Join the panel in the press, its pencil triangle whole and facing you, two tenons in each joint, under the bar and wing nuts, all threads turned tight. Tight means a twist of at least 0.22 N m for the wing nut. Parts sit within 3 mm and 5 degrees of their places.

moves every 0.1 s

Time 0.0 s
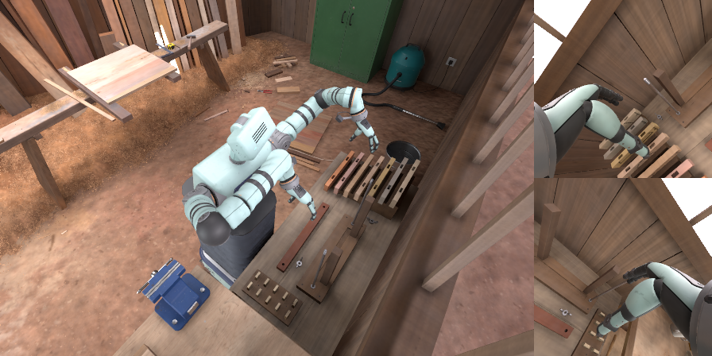C550 R532713394500600500577500437081t513490603i518589604m503590605e466673351 L597710470500600500423500563081t513510603i518411604m503410605e564707545

R498499500 L498498500
R498495500e497494502 L497494501
R497486501500500499500e491481507 L496486501500500499500e495485503
R496477502e488472510 L496478502e492474504
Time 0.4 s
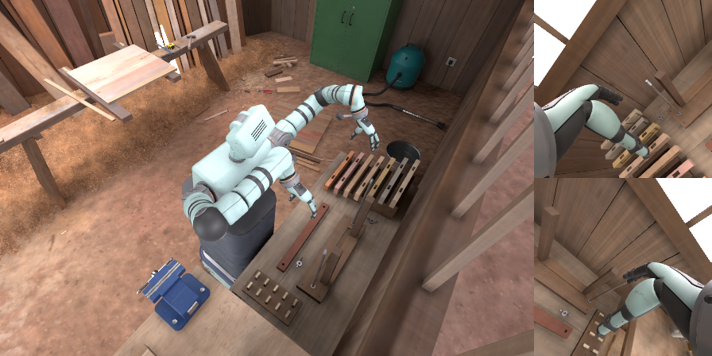C550 R532709395500600500577500437081t513490603i518589604m503590605e463669353 L597706471500600500423500563081t513510603i518411604m503410605e564704546

R496475501e489471510 L496474502e490468504
R498478500e492474508 L498477500e490467504
R500483498500500500500e495477506 L500483498e490469504
R502492497e498485503 L501492498e493479504
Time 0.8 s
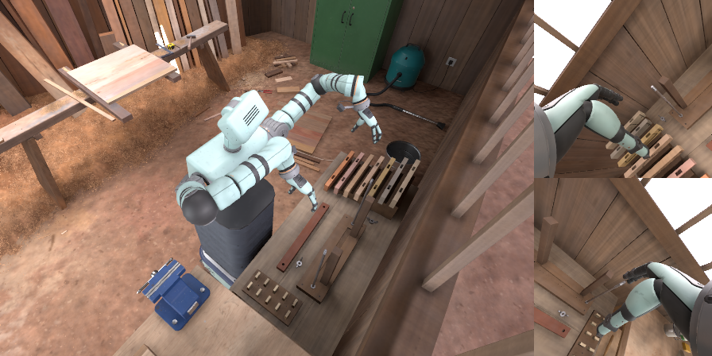C550 R531700395500600500577499437081t513490603i518589604m503590605e459656357 L597697471500600500422500563081t513510603i518411604m503410605e559689547

R501500498e500495501 L501499498500500501500e498492501
R500501499 Le501500499
R499498499500500500500
hold
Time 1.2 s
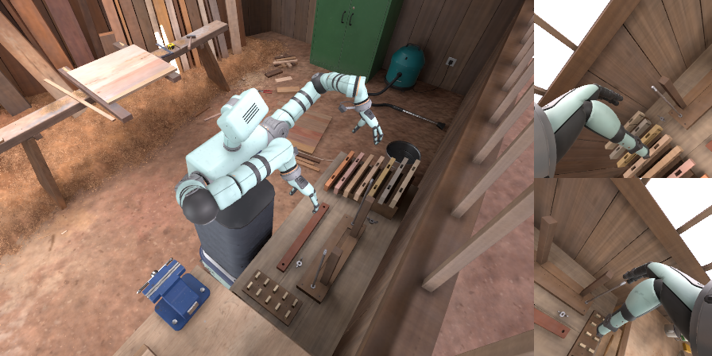C550 R532701394500600500577500437081t513490603i518589604m503590605e459655357 L598698470499600500422499563081t513510603i518411604m503410605e559688548

hold
R497498501 L497498501 B498504501
B493514503
B487527506
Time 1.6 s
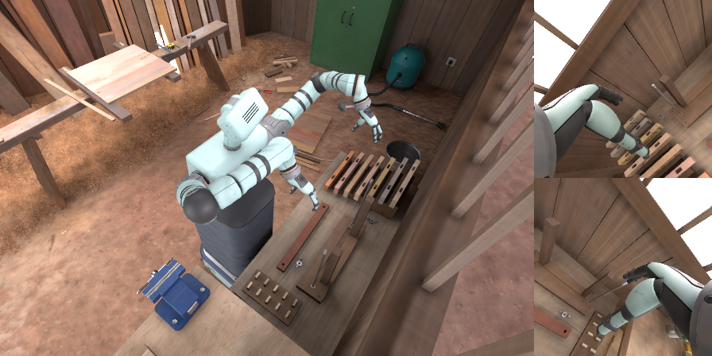C550 R532701397500600501578500437081t513490603i518589604m503590605e460655360 L598697473500600501422499563081t513510603i518411604m503410605e559688551

B482539508
B478547510
B476551511
B476551511
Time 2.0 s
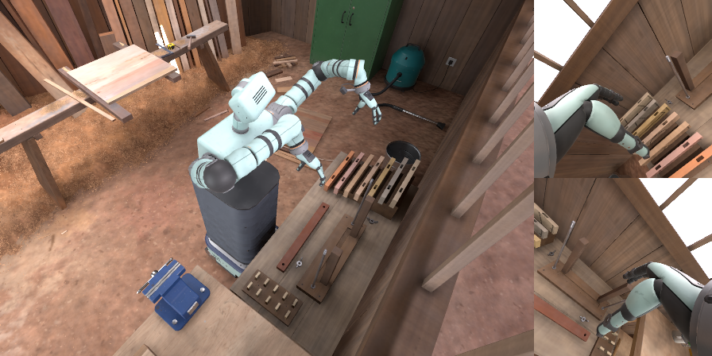C550 R541701425500600499580500440081t513490603i518589604m503590605e468655381 L604698503499600499420500560081t513510603i518411604m503410605e562689575

B478547510
B482538508
B487527506
B493514504
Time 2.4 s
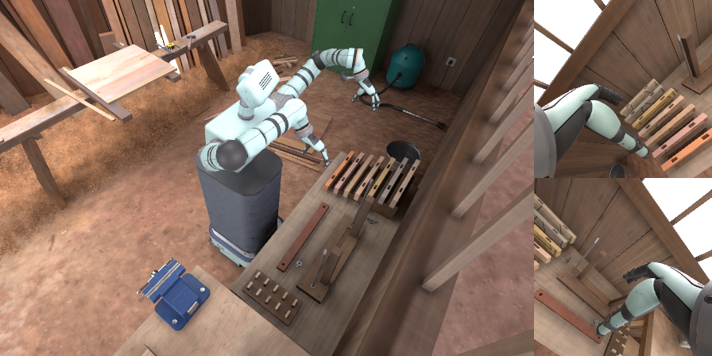C550 R546701443500600499581500441081t513490603i518589604m503590605e474655399 L606698523499600499419500558081t513510603i518411604m503410605e563687596

hold
hold
hold
hold
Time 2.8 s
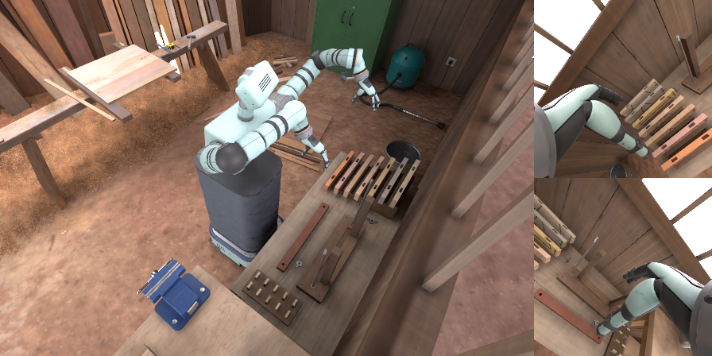C550 R545701441500600500581500441081t513490603i518589604m503590605e475655400 L606697521500600500419499558081t513510603i518411604m503410605e563687597

hold
hold
hold
hold
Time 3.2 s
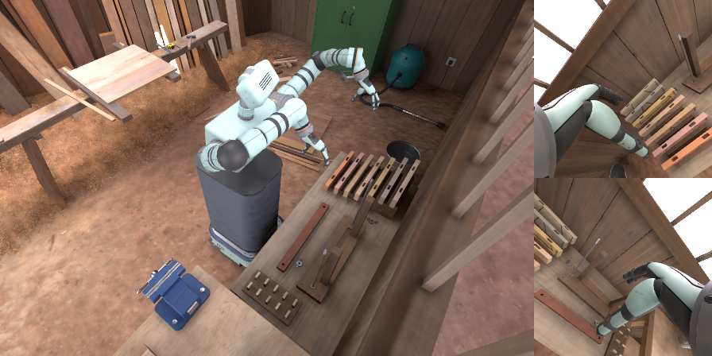C550 R546701443500600500581500442081t513490603i518589604m503590605e475655401 L606698523499600500419500558081t513510603i518411604m503410605e563688597

hold
hold
hold
R498500502503501500500
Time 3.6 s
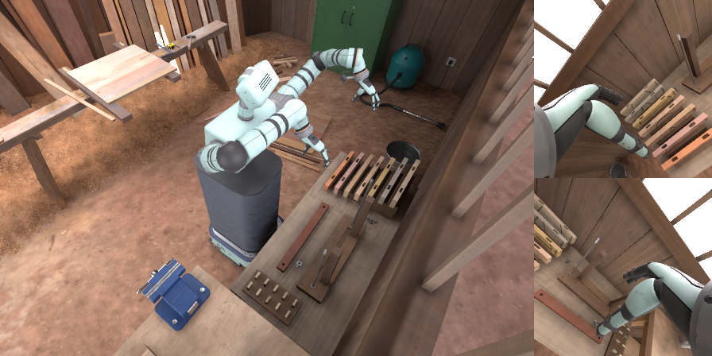C550 R545701443500600500581500441081t513490603i518589604m503590605e475655401 L606698522499600500419500558081t513510603i518411604m503410605e563688597

R496502503507502500500e498502497
R495504504512504501500e495502495
R494505506517506502500e494504493
R493506509523508502500e492506490
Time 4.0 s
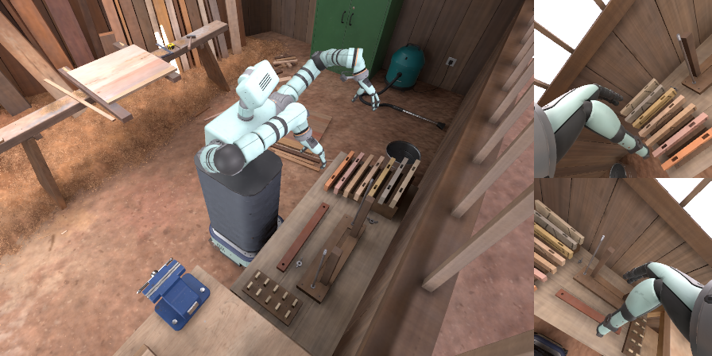C550 R544703446499598522576515437081t513490603i518589604m503590605e473656399 L606698522499600500419500558081t513510603i518411604m503410605e563688597

R492504513528511502500e490507488
R492501515533514503500e488508487
R493497517538518505500e486510486
R494490517543522506500e484511486
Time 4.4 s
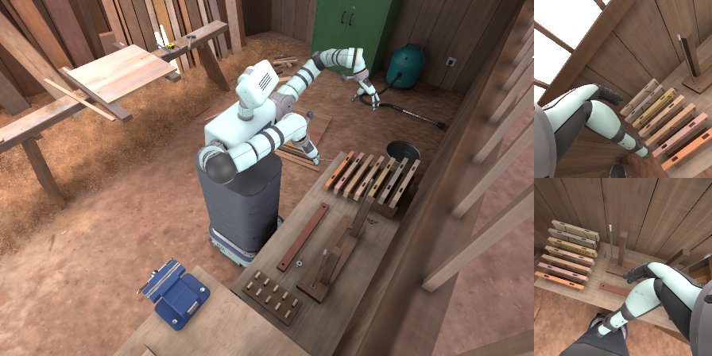C550 R542703455506573568559552438081t513490603i518589604m503590605e467659393 L606698522499600500419500558081t513510603i518411604m503410605e563688597

R497481515548526508500e481512485
R502473509552530510500e479513485
R507466500556534513500e478514485
R512460488560537515500e476515486
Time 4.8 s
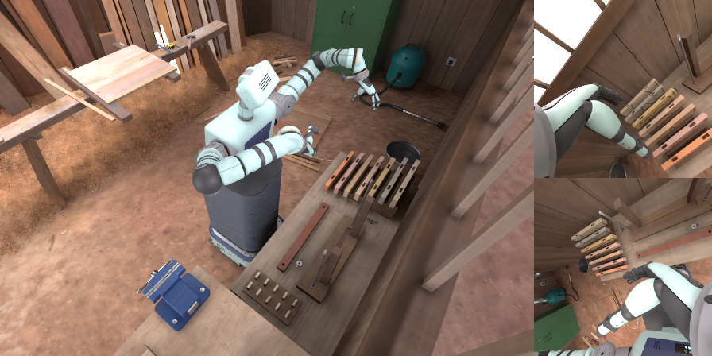C550 R545688458541508591524595481081t513490603i518589604m503590605e458664387 L606697522499600500419500558081t513510603i518411604m503410605e563688597

R516458472563539518500e474516487
R518462455566540520500e473517488
R518469438568542521500
R514481423569543522500
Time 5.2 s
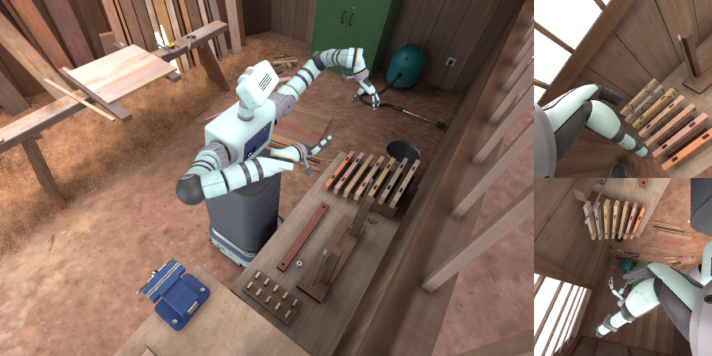C550 R555672434589462527511574566081t513490603i518589604m503590605e446671382 L606698522499600500419500558081t513510603i518411604m503410605e563688597

R507496413570542521500
R497512409570542520500
R486528410569542519500
R475541417567542517500
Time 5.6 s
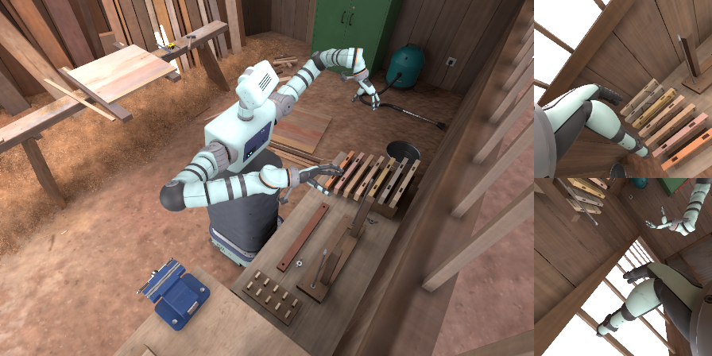C550 R552682392584508446554493584081t513490603i518589604m503590605e433677381 L606698522499600500419500558081t513510603i518411604m503410605e563688597

R465551428563541516500
R458556442558540515500
R453556457553539513500
R451554471548537512500
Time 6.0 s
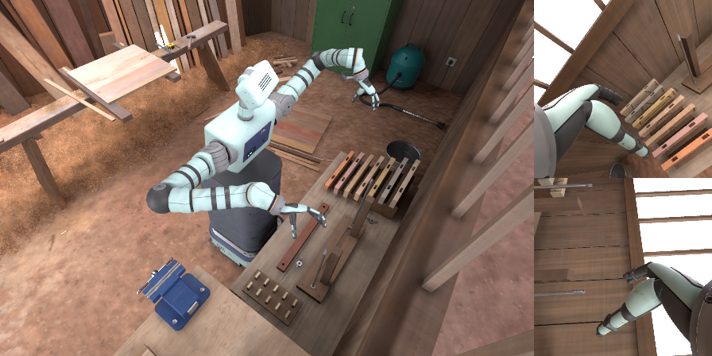C550 R532709368540573445591462515081t513490603i518589604m503590605e421683382 L606698522499600500419500558081t513510603i518411604m503410605e563688597

R452549483542534512500
R454542492536530511500
R459535498530526510500
R465528503525522509500
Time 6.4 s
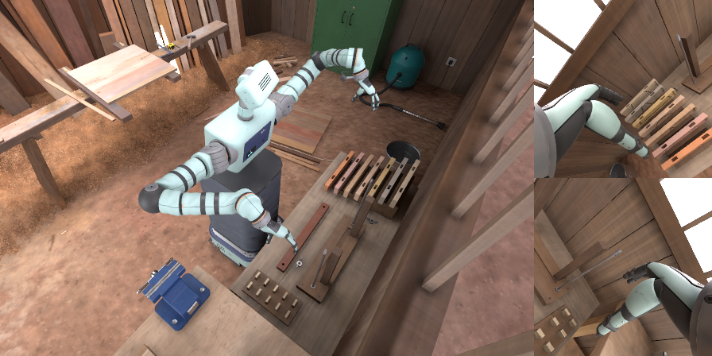C550 R512728366510598481589483459081t513490603i518589604m503590605e413687385 L606698522499600500419500558081t513510603i518411604m503410605e563688597

R471521505520518508500
R478514505515513507500
R485508504509508504500
R492503502504504502500
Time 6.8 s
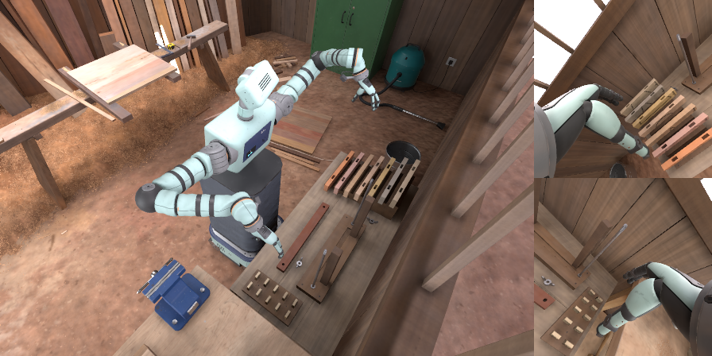C550 R504734369501600499581499442081t513490603i518589604m503590605e410688386 L606698522499600500419500558081t513510603i518411604m503410605e563688597

R497500501
hold
hold
R499498501500500500500
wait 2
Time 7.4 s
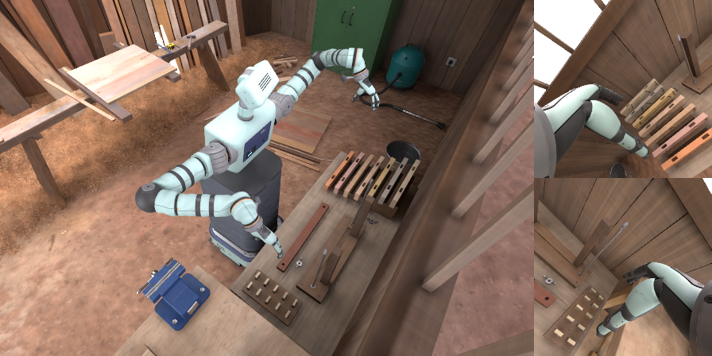C550 R503734369500600500581500442081t513490603i518589604m503590605e410688386 L606698522499600500419500558081t513510603i518411604m503410605e563688597

R499499500 Le503503499
hold
Le507508498
R501504499t500505501i500495501m500494500 L502504499t500495501i500505501m500506500e512514496
